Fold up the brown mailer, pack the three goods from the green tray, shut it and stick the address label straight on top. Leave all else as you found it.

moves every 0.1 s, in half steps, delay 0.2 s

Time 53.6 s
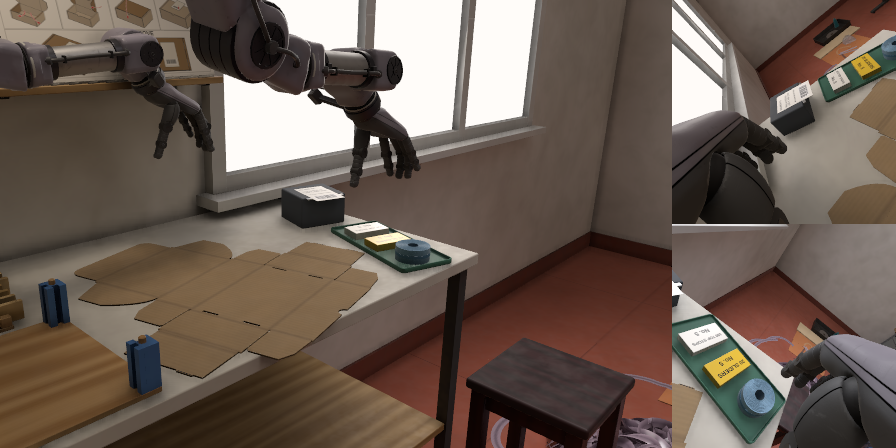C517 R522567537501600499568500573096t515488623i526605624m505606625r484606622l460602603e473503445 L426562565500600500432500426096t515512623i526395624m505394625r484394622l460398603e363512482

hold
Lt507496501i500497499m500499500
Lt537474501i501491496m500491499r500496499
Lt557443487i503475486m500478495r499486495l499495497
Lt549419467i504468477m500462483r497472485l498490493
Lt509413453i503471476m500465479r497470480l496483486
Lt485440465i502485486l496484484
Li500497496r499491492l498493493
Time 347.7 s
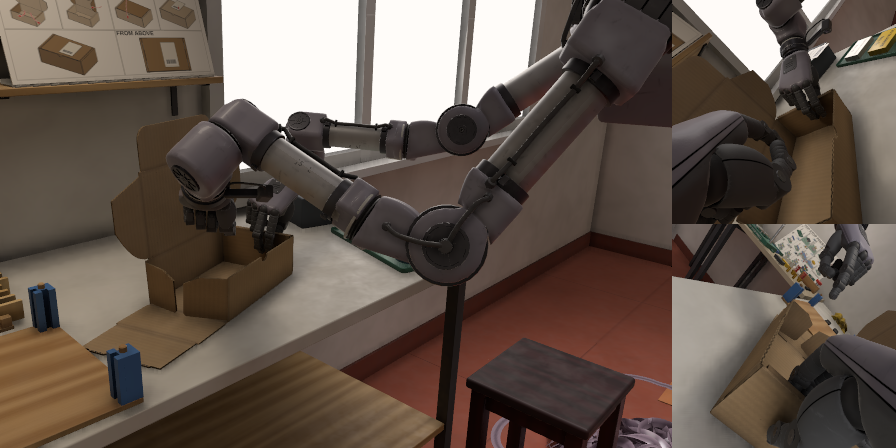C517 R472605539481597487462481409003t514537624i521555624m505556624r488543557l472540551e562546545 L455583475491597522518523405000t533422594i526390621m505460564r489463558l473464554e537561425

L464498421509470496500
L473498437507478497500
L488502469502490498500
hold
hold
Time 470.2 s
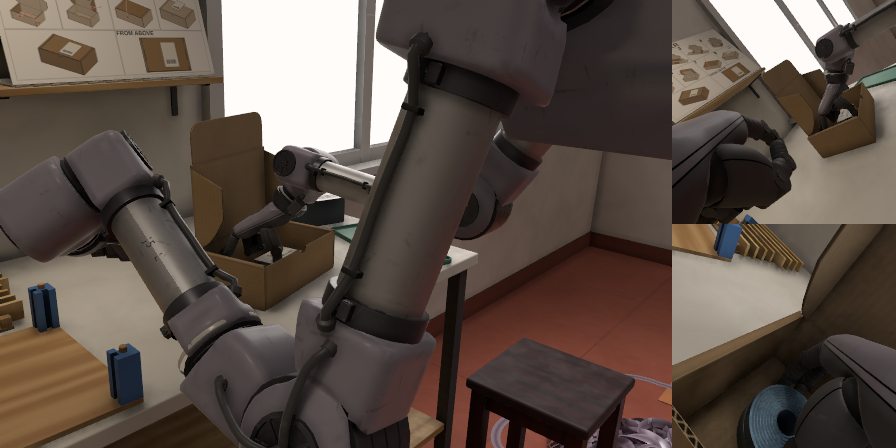C517 R467609516499600493402500519068t515504624i524587625m505589626r488543556l472540551e551558463 L440572429498590544504544410000t533422594i526389621m505460564r489463559l473464554e502566341

Rr500499505l500499504
Ri500503500r500499506l500499505
Rr500499505l500499504
Rr500499504l500499504
Rr500499502
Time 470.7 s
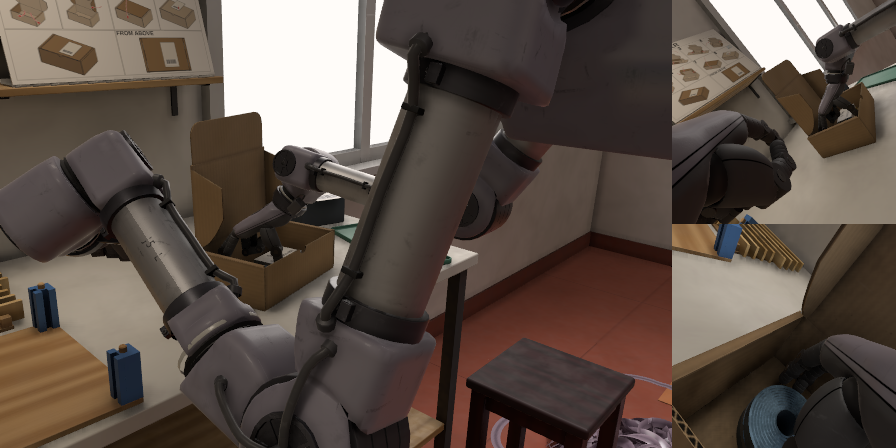C517 R467609516499600493402500519085t515497624i525597625m505597626r489541564l473538557e551558463 L440572429498590544504544410000t533422594i527389621m505460564r489463559l473464554e502566341

R500498500
R500482500
R500464500
R500456498
R504454499
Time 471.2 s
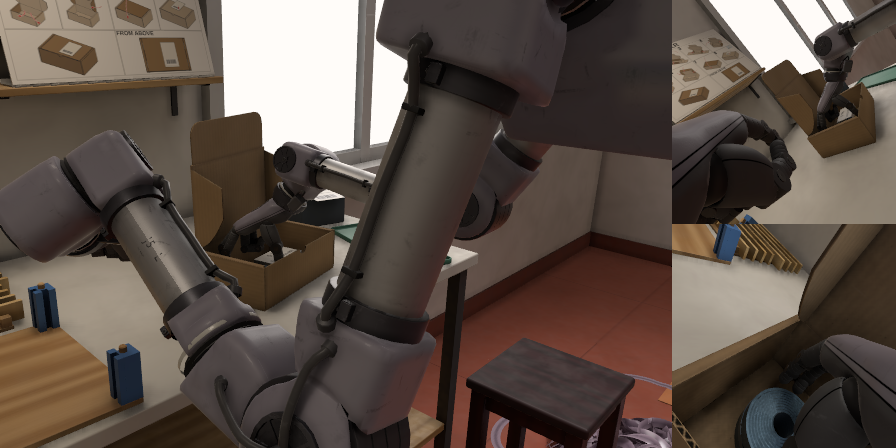C517 R467605516499600493402500519085t515496624i525597625m505597626r489540566l473538559e551558462 L440572429498590544504544410000t533422594i527389621m505460564r489463559l473464554e502566341

R515442495
R522434495
R515456495
hold
R500498500
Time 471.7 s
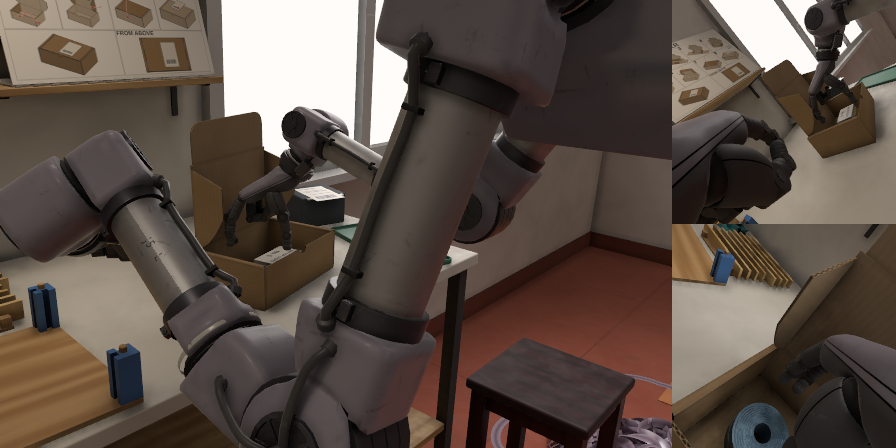C517 R470591515499600494402500519085t515497624i525597625m505597626r489540566l473538559e552559461 L441572429498590544504544410000t533422594i527389621m505460564r489463559l473464554e502566341

hold
R502496498 L506504499
R513484495501498504500 L536520496500498500500
R526474491501494506500 L569538493498496500500
R537470492500494508500 L588548493498494500500
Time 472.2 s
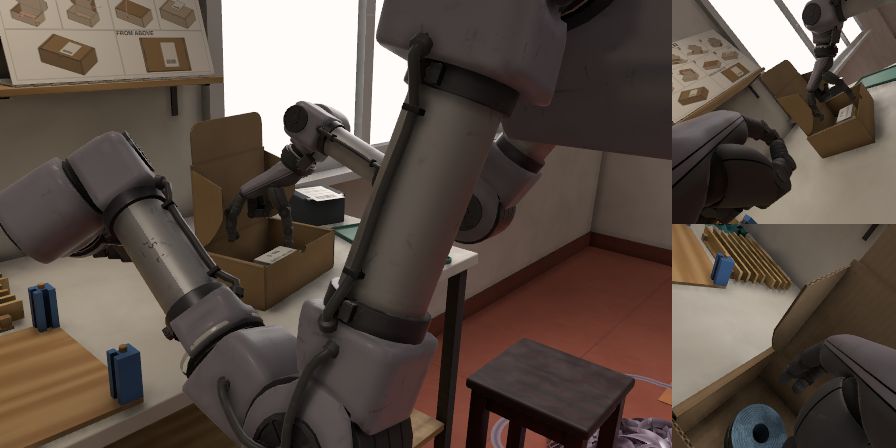C517 R472588514497600494402498518085t515497624i525597625m505597626r489540566l473538559e553559460 L445575429497590544505544410000t533422594i527389621m505460564r489463559l473464554e505567341

R534466493502494509500 L590548493498494500500
R531468490502494509500 L584544492498494500500
R534470487500492510500 L576542490498494500500
R553486481499486514500 L550528495
R570504472500478516500
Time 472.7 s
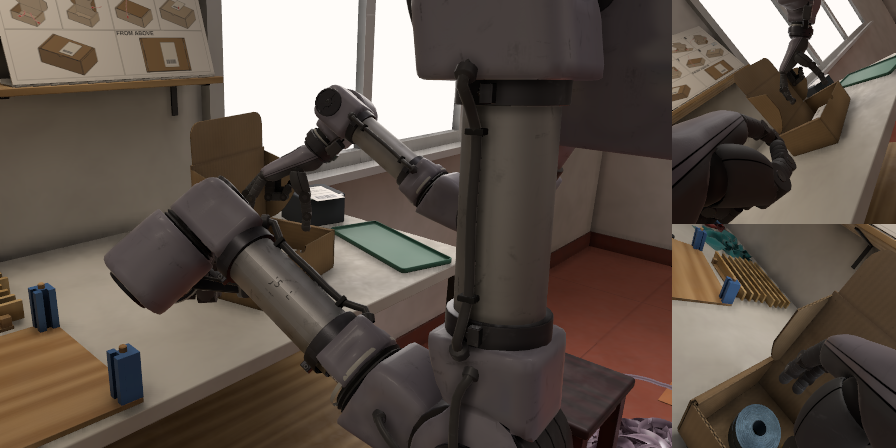C517 R482579511487599495401488511085t515497624i525597625m505597626r489540566l473538559e562563460 L468587426495590542510543410000t533422594i526390621m505460564r489463559l473464554e537569345

R575512465500474520500
R576512463500472520500
R575514465500470520500
R571514466497472522500
R571512464497472522500 L500500500
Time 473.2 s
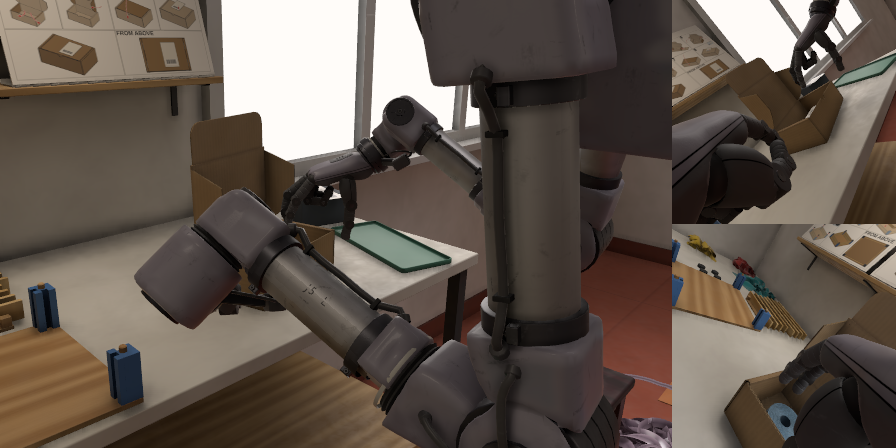C517 R500582503473596492405472488085t515497624i525597625m505597626r489540566l473538559e594568464 L469588426495591542510543410000t533422594i526390621m505460564r489463558l473464554e539569345

R569510464498472520500
R569512464500472520500
R560512470500476520500
R536508483497486514500
hold
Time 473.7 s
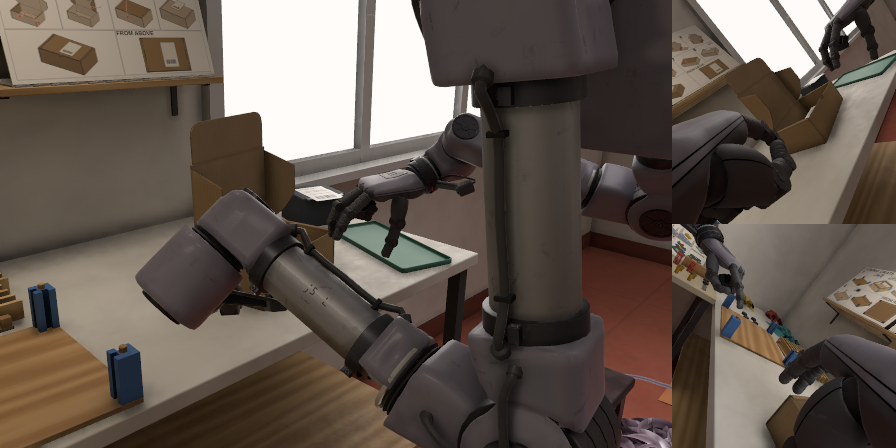C517 R518584493459589483418455465085t515497624i525597625m505597626r489540566l473538559e629555476 L469588427495591542510542410000t533422594i526390621m505460564r489463558l473464554e540569345

R500500500
R498500500500498500500
hold
hold
hold
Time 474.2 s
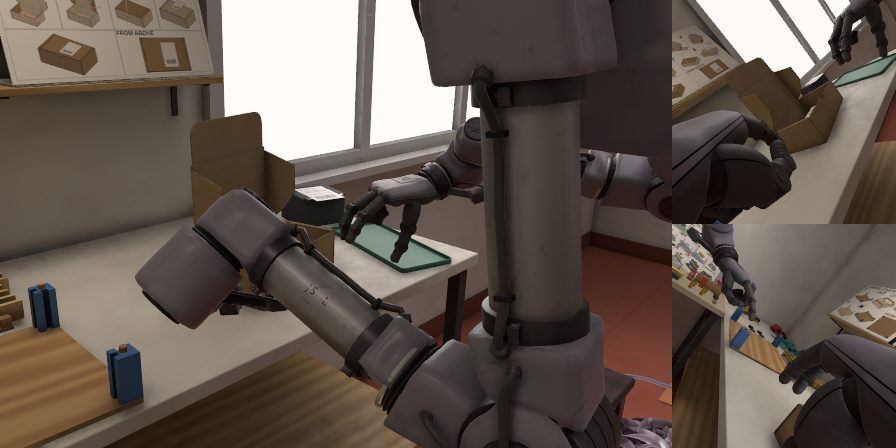C517 R519585492457588481420453463085t515497624i525597625m505597626r489540566l473538559e631553478 L468588427495591542510542410000t533422594i526390621m505460564r489463559l473464554e540569346

hold
L498500502
L497498503
L498498502
hold
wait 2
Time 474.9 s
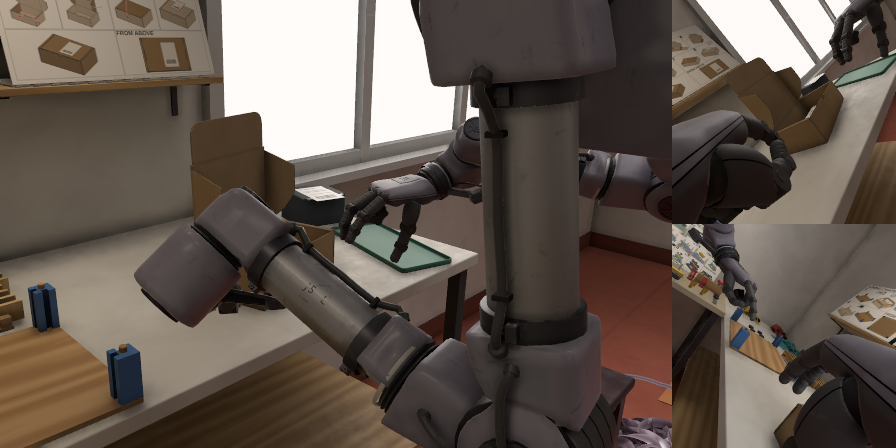C517 R519585492457588481420453464085t515497624i525597625m505597626r489540566l473538559e631553478 L468587427495591542510542410000t533422594i526390621m505460564r489463559l473464554e539569346

R500492500e500492500 L500492500e500492500
R500478500e500478500 L500478500e500478500
R500464500e500464500 L500464500e500466502
R500452500e503456503 L500452500e498460502
R500450500e503454505 L500450500e497460503
R500454500e502456502 L500454500e498460502
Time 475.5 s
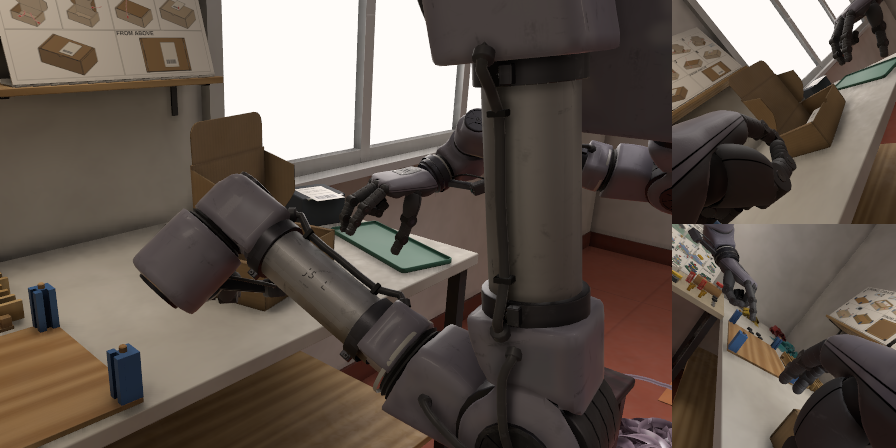C517 R519579492457588481420453463085t515497624i525597625m505597626r489540566l473538559e631546478 L468581427495591542510542410000t533422594i526390621m505460564r489463559l473464554e539562346

R500458500e500458500 L500458502e500460502
R500462500e500460498 L500462500e500460502
R500460500e500460498 L500460500e500460500
R500464500e498462498 L500464500e500460500
R500474500e496466491 L500474500e500460498
